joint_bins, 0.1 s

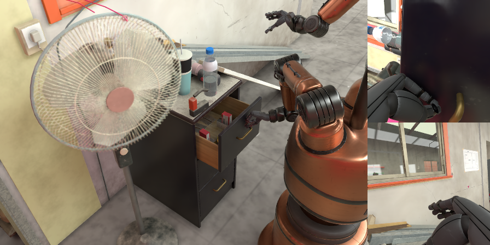R joints -26 11 -4 142 31 -55 26, 486 -77 620, 73 50 -45, 66 -70 28, 81, tips 13 -10 103, 18 89 104, 3 90 105, -11 90 102. L joints -29 104 -2 80 -100 89 150, 446 45 152, 25 62 -74, -72 -39 -57, 0, tips 13 -34 105, 14 -43 105, 6 -36 58, -8 -34 53. Torso joints 186. Camera -425 976 1245, 64 -42 -64, -59 -80 -7

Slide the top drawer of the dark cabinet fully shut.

128 128 128 128 128 128 128 255 128 128 128 128 128 128 128 128 128 128 128 128 132 129 124 117 126 122 119 2 128 128 128 128 128 128 128 128 127 128 127 127 128
